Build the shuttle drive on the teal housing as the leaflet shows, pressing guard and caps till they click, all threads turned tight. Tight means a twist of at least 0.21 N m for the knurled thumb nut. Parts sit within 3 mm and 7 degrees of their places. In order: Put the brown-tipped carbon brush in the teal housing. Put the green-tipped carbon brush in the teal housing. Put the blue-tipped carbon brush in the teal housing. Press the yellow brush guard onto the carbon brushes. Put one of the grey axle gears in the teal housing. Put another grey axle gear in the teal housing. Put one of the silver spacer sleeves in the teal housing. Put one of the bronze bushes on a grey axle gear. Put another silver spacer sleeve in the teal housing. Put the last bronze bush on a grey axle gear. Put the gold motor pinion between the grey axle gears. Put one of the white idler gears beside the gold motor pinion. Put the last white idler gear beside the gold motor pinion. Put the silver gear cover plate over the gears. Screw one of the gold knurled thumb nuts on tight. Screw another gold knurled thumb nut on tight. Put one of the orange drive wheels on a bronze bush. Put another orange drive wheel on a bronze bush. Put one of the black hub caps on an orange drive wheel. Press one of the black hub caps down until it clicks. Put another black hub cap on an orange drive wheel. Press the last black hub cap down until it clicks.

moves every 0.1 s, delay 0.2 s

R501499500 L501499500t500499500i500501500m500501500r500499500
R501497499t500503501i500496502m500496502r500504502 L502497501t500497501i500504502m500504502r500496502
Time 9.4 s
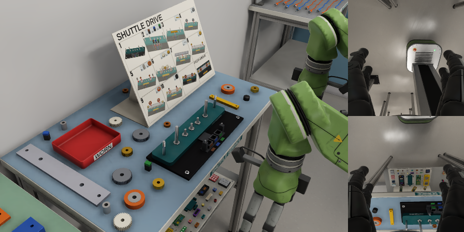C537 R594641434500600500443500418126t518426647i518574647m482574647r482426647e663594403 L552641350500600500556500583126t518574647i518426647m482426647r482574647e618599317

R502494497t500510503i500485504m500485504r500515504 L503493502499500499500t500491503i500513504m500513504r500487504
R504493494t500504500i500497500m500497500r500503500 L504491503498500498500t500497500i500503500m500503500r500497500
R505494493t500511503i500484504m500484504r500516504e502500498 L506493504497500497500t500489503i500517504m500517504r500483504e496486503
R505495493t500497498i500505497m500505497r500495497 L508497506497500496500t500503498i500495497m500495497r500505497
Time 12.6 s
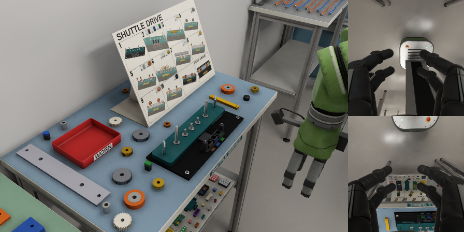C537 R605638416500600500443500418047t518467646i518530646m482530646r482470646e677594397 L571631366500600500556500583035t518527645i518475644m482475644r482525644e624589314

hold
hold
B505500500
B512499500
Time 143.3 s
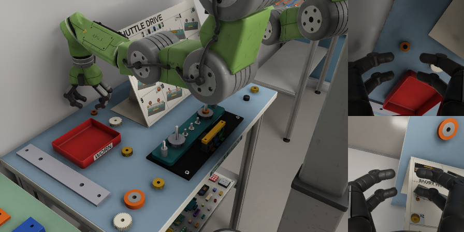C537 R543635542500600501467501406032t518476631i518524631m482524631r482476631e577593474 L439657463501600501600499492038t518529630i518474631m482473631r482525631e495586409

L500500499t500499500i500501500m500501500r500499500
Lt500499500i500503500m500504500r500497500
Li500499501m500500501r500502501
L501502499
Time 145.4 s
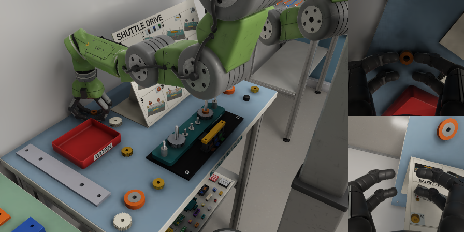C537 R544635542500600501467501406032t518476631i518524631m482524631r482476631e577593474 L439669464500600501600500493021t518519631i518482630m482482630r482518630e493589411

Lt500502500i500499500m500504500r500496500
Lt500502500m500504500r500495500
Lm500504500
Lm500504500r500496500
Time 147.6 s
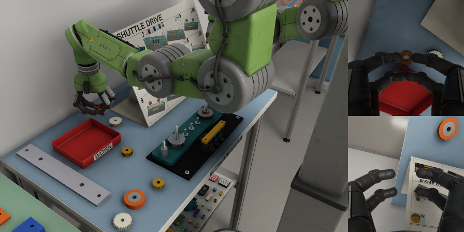C537 R543635542500600501467501406032t518476631i518524631m482524631r482476631e577592474 L446656455500600507600500493015t518516630i518485630m482494630r482506630e504591399

L527489469500509499500
L527489473491510500500
L527487482488512501500
L527487491489513502500e510496496
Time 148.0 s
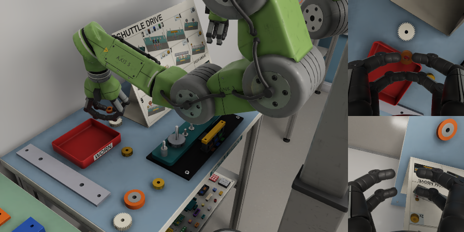C537 R544635541500600501467501406032t518476631i518524631m482524631r482476631e577592475 L459649440502599517599501485015t518516630i518485630m482494630r482506630e519592384

L520493497492510502500e505502499
Re500500500 L512501498495506501500e502506501
L505503499
L502502499
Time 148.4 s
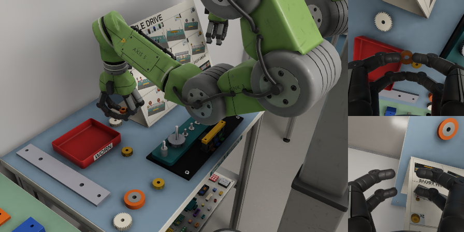C537 R543635542500600501467501406032t518476631i518524631m482524631r482476631e577592475 L468645435500600502595501470015t518516630i518485630m482494630r482506630e524591381

hold
hold
hold
hold
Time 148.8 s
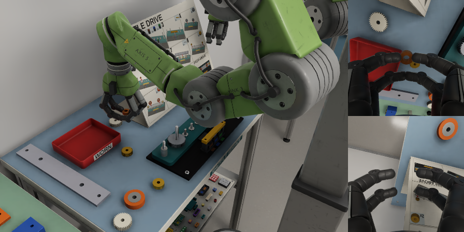C537 R543635542500600501467501406032t518476631i518524631m482524631r482476631e577592475 L469646435500600500595500468015t518516630i518485630m482494630r482506630e524592381

hold
hold
L501500500
hold
hold
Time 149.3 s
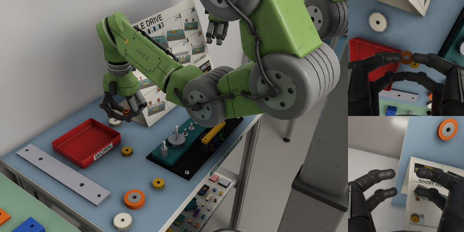C537 R544635541500600501467501406032t518476631i518524631m482524631r482476631e577592474 L470646435500600500595500468015t518516630i518485630m482494630r482506630e525592381

hold
B497501500
B486504500
L501499498 B471508500
B456512500
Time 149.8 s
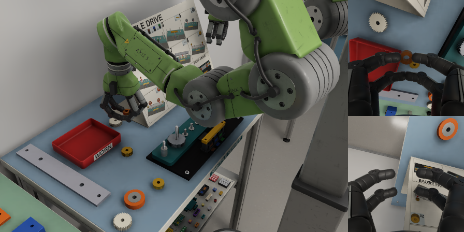C537 R544635541500600501467501406032t518476631i518524631m482524631r482476631e577592474 L470646435500600500595500468015t518516630i518485630m482494630r482506630e525592381

B446514500
B441515500
Lt500493497i500512494 B442515500
B448514500
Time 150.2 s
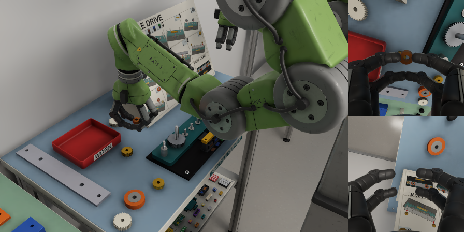C537 R554635530500600501467501406032t518476631i518524631m482524631r482476631e588592461 L480646423500600500595500468015t518516630i518485630m482494630r482506630e536592368

B459511500
B473508501
B488504501
hold
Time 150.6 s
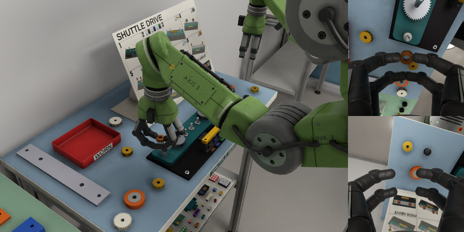C537 R570634511499600502467501406032t518476631i518524631m482524631r482476631e602592445 L496645405500600501595501468015t518516631i518485630m482494630r482506630e550592352

hold
hold
hold
hold
